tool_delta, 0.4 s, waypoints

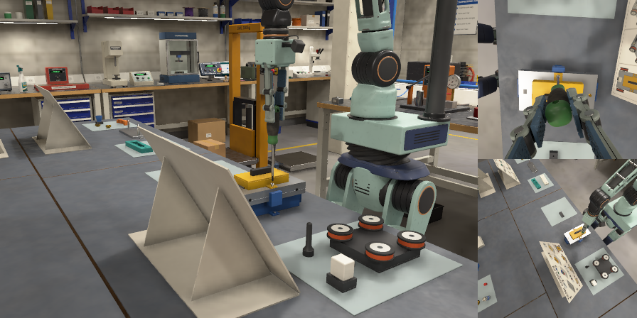R 92 168 1094, 1 100 0, -64 0 -77, 31. Base. Camera 442, 0 26 97, 100 0 0

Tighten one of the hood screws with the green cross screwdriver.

R501497500500500450469 B500500500
